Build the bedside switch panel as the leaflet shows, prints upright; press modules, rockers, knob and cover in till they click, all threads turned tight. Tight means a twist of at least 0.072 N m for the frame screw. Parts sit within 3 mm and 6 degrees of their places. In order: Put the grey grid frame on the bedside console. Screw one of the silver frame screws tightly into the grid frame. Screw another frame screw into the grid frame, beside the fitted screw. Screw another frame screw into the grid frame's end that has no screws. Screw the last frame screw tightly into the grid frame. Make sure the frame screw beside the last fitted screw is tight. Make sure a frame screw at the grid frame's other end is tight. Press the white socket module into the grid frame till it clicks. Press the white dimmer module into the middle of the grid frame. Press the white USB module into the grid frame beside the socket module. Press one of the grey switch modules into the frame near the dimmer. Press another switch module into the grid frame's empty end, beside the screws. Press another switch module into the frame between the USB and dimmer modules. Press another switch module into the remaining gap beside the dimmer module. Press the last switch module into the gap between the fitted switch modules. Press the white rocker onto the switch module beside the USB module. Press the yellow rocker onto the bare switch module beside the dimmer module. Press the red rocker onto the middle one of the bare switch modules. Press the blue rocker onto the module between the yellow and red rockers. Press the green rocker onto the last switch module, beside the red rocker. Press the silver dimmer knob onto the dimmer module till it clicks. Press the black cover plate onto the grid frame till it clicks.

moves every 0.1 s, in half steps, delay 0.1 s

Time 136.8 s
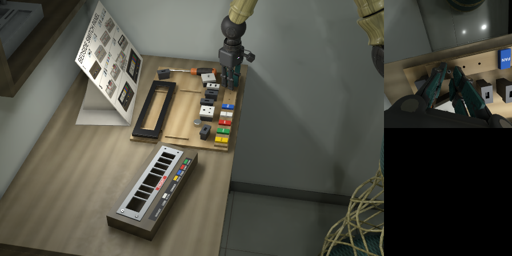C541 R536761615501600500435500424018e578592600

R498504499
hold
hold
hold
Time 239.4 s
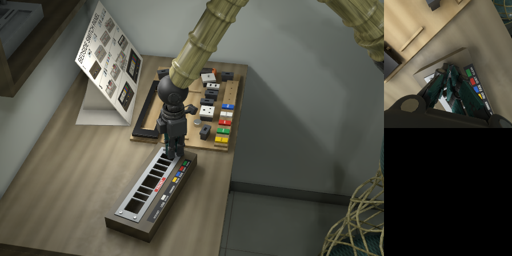C541 R484756519500600500518500402008e550597522

R503508505500610500500
R503508505501610498500
R505508504501608498500
R506508502503608500500
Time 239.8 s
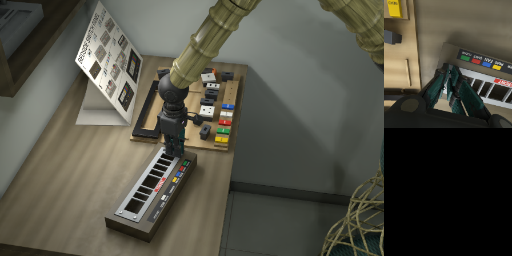C541 R485756521500600499449499414008e552599511

R506508502502608501500
R507508501500610500500
R506508502501606498500
R506508499501586498500
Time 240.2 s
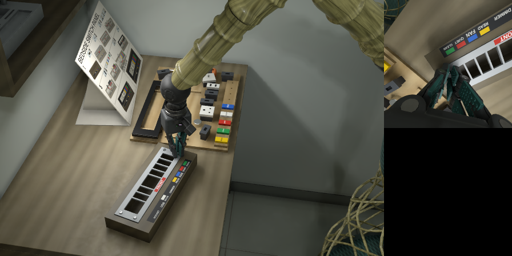C541 R486756521500600500403500478008e554603495

R504508498502562501500
R501508498500534500500
R500506500500514500500
hold
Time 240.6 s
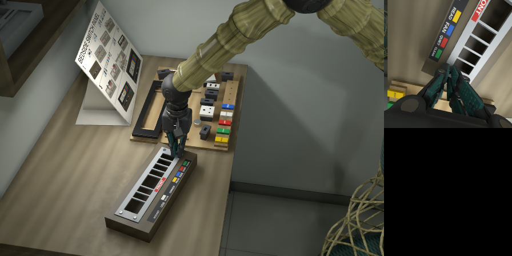C541 R487756521500600500403500524008e556607485

hold
R500506500500500500510
R500506500500500500508
hold
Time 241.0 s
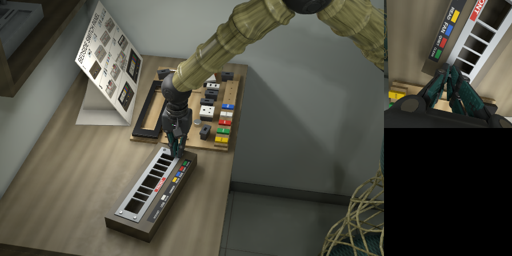C541 R487756521500600500403500525010e556607485

hold
R498500499
R498488499
R497470498500494500500
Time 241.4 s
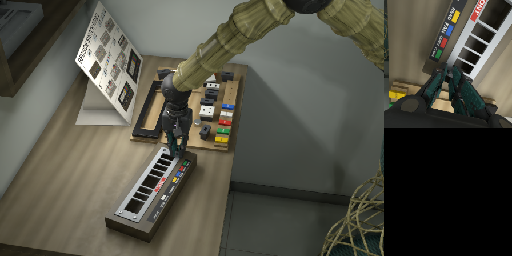C541 R487756521500600500403500525016e557606484

R496454492502480501500
R491462483502462501500e517478501
R484484472500444500500e504486514
R479498465500426500500e493488528
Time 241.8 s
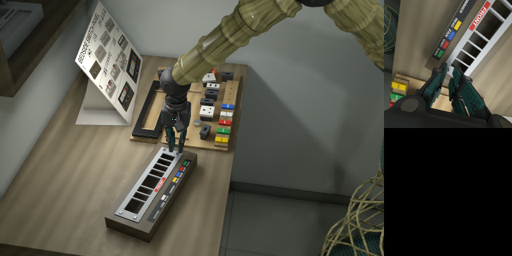C541 R486749519500600500400500510016e560602485

R477500461500412500500
R478498457500406500500
R475498455500404500500
R473500456500404500500
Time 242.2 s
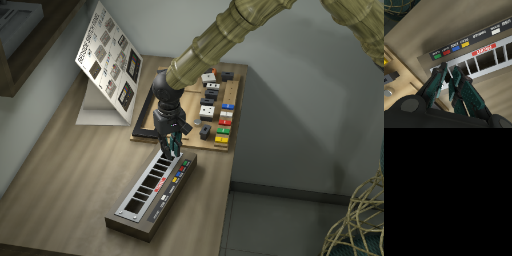C541 R480748510500600500419500441016e557600494

R473500456500404500500
R476498456499404502500
R476498456499404502500
R476498456500402500500
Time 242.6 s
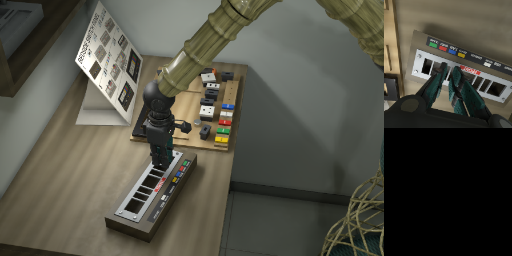C541 R474748500500600500481500402016e553600504

R476500456500404500500
R476500456499404502500
R475500457499404502500
R475500457500406500500
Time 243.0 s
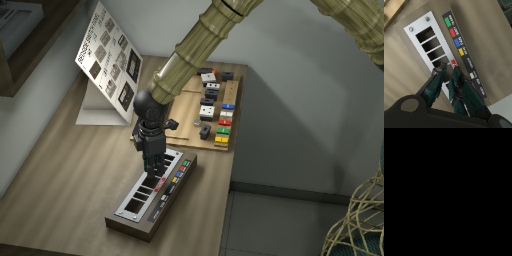C541 R469748491500600500545500411016e549602511

R476500456500406500500e474526533
R475500455499404502500e472528532
R476500456499404502500
R475498457500402500500
